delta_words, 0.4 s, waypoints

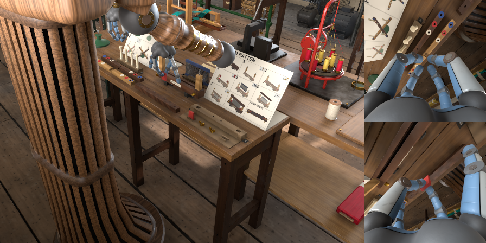R -89 815 1624, 0 100 -1, -75 0 -66, 3, tips 0 -11 178, 120 0 176, 0 11 178, -116 0 177. L -353 729 1906, 0 100 0, 55 0 -83, 23, tips 0 22 179, 21 0 178, 0 -21 178, -21 0 178. Base. Camera 1821, 1 57 82, 100 -1 0

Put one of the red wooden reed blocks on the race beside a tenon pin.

R left 34 down 3 away 108 tipaway 5 tipright 5 close 3t500527479i500500500m500459465r500500500 L right 0 tipaway 0 open 1t500500500i500500500m500500500r500500500 B500500500
